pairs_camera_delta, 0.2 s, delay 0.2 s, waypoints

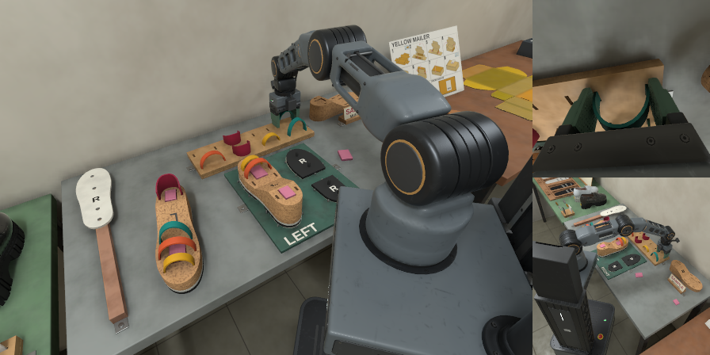R 68 -207 1027, 5 76 65, 87 -36 35, 68. Base. Camera 555, -5 -75 -66

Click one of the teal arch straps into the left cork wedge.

position x=-6 y=-17 z=-38 rotation rx=-0.1 ry=+0.1 rz=-0.1 grip=-11 | base forward=+0 left=+0 turn_left=+0.0
